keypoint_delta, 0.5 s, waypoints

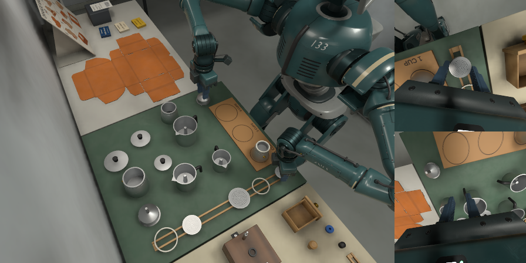R 21 709 676, 0 100 1, 49 0 -87, 26. L 308 858 428, 15 99 0, -2 0 -100, 50. Base. Camera 1674, 0 82 58, 100 0 0

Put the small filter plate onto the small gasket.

R500500501500500499500500499 L439416553526498526472499503 B500500500
